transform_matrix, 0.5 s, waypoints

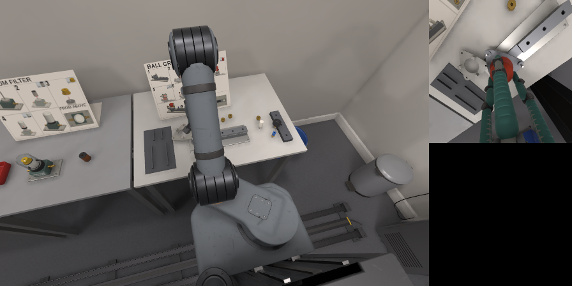R 528 93 116, 19 -6 -98, 0 -100 6, 55. Camera 6 153 842, 51 -12 -85, -23 -97 0
matrix: 0.982 -0.003 0.190 0.528 0.008 -0.998 -0.058 0.093 0.190 0.058 -0.980 0.116; gripper: 0.055

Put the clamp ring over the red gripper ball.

matrix: 0.982 -0.003 0.190 0.527 0.008 -0.998 -0.058 0.093 0.190 0.058 -0.980 0.115; gripper: 0.074
